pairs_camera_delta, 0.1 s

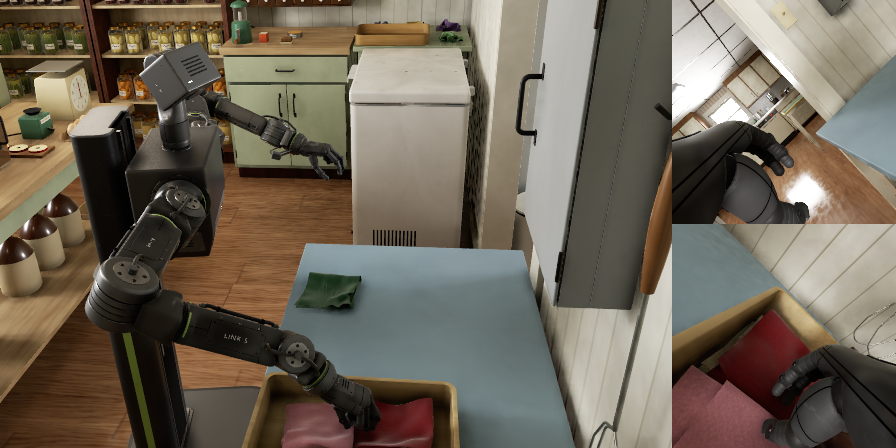R 38 363 1188, 10 88 46, 99 -3 -16, 22, tips 12 22 104, 20 57 105, 5 57 105, -8 34 55, -18 33 50. L -9 -144 1858, 50 82 28, -82 35 46, 34, tips 12 -16 104, 20 -62 106, 5 -63 105, -8 -34 55, -18 -33 50. Base. Camera 1675, -3 -88 -47

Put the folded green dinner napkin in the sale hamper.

R: position x=+3 y=-7 z=-4 rotation rx=+0.1 ry=+0.5 rz=-0.6 grip=+1 thumb thumb_x=+0 thumb_y=+0 thumb_z=+0 index index_x=+0 index_y=+1 index_z=+0 middle middle_x=+0 middle_y=+0 middle_z=+0 ring ring_x=+0 ring_y=+0 ring_z=+0 little little_x=+0 little_y=+0 little_z=+0 | L: position x=+0 y=+0 z=+0 rotation rx=-0.1 ry=+0.0 rz=+0.0 grip=+1 thumb thumb_x=+0 thumb_y=+0 thumb_z=+0 index index_x=+0 index_y=-1 index_z=+0 middle middle_x=+0 middle_y=+0 middle_z=+0 ring ring_x=+0 ring_y=+0 ring_z=+0 little little_x=+1 little_y=+1 little_z=+0 | base forward=+0 left=+0 turn_left=+0.0
